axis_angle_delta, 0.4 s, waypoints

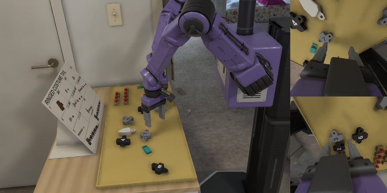R 407 -66 850, 0 0 -100, 100 6 0, 56. L 414 122 860, 0 0 -100, -70 -71 0, 70. Base. Camera 328 1081 1500, 11 -87 -48, -99 -8 -8

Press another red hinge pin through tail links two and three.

right position: 8.3 -8.1 0.1; rotation: 0.00 0.00 -1.00 40.7; gripper: 2.7
left position: 5.4 3.0 -0.4; rotation: 0.01 0.00 1.00 51.7
base: 0.0 0.0 0.0
